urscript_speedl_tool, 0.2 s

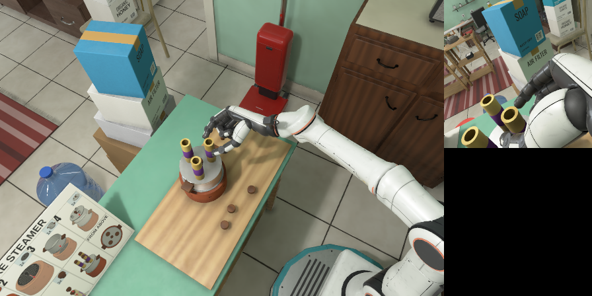R -74 827 495, -76 55 -36, -42 1 91, 28, tips 22 32 177, 22 101 178, 9 62 105, -14 57 94, -30 56 85. Camera 1090, -5 87 50, 100 5 0

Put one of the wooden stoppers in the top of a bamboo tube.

speedl(in_tool([-0.002, -0.015, -0.092, 0.00, 0.00, 0.00]), a=5)
rq_move(203)
set_thumb([0.000, 0.000, 0.000])
set_index([0.000, 0.000, 0.000])
set_middle([0.000, 0.000, 0.000])
set_ring([0.000, 0.000, 0.000])
set_little([0.000, 0.000, 0.000])
